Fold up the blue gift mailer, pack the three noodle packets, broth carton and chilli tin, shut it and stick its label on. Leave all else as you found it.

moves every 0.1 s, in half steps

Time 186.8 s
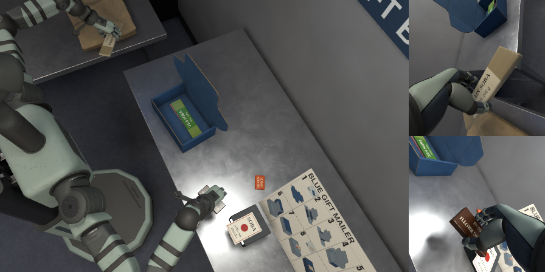C568 R516784305500600500570501572040t513512604i518565605m504564606r489564602e468735230 L404792485503598517401500515043t512488604i518433605m504432605r490435602e328731441

L498498499
Lr500502500
hold
hold
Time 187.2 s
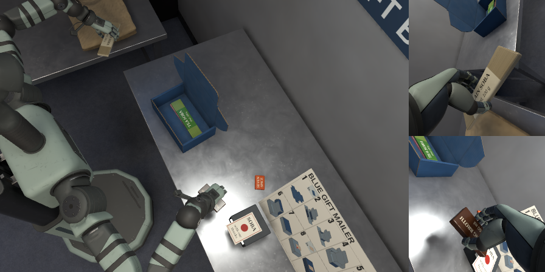C568 R516784306500600500569501572040t513512604i518565605m504564606r489564602e468735230 L403792485503599517401500514043t512488605i518433605m504432606r490436602e327731440

hold
hold
hold
hold
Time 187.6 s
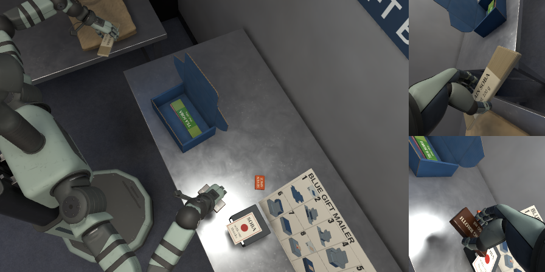C568 R516784306500600500569500572040t513512604i518565605m504564606r489564602e468735230 L403792485503598517401500514043t513488605i518433605m504432606r490436602e327731440

Rt501521496r501496499 L532498465500492500500
L568498428500484500500
L583496415502480501500
L583498415502480501500
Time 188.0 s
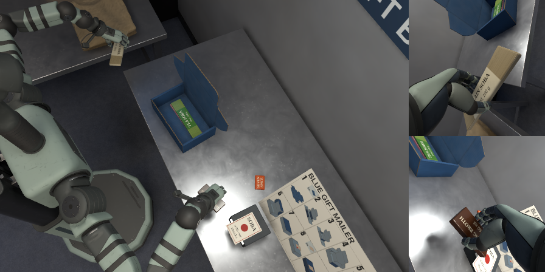C568 R516784306500600500569500572040t513512604i519565605m504564605r490564602e468735230 L417792470500598518400499502043t513488605i518433605m504432606r490436602e329730441

L582500417501480498500
L579500418499480497500
L579498418500480500500
L578496420500480500500e594478516
